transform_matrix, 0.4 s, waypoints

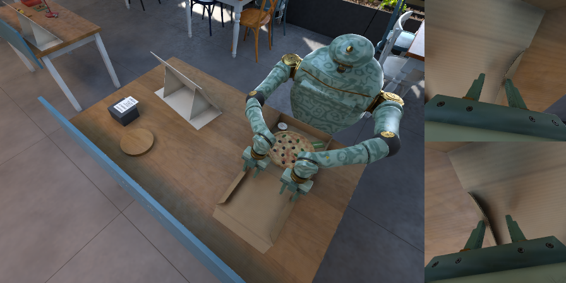R 711 -87 38, 20 -2 -98, -5 100 -4, 45. L 702 101 38, 21 3 -98, -3 100 3, 45. Base. Camera 1199 83 924, -46 -37 -80, -63 78 0
right matrix: -0.978 -0.051 0.202 0.711 -0.057 0.998 -0.025 -0.087 -0.201 -0.036 -0.979 0.038; gripper: 0.045
left matrix: -0.977 -0.034 0.208 0.702 -0.028 0.999 0.034 0.101 -0.209 0.028 -0.977 0.038; gripper: 0.045
base: 0.000 0.000 0.000

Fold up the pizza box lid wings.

right matrix: -0.980 -0.049 0.194 0.711 -0.051 0.999 -0.004 -0.081 -0.194 -0.014 -0.981 0.028; gripper: 0.044
left matrix: -0.979 -0.034 0.201 0.703 -0.032 0.999 0.016 0.095 -0.202 0.009 -0.979 0.030; gripper: 0.044
